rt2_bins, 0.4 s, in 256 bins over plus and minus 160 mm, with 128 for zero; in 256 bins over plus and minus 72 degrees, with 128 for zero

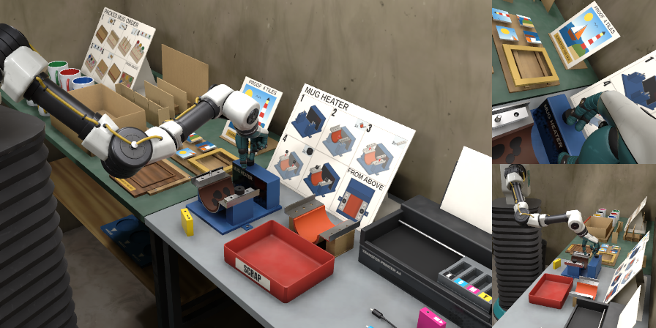R 498 -485 143, 0 -1 -100, 94 33 -1, 38, tips 15 20 124, 24 73 125, 6 73 125, -10 40 66, -21 39 60. Base. Camera -768 -1303 952, 74 48 -48, 54 -84 0

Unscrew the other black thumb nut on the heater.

0 89 113 129 128 127 98 154 128 128 128 128 128 128 128 128 128 128 128 128 128 128 128 128 128 128
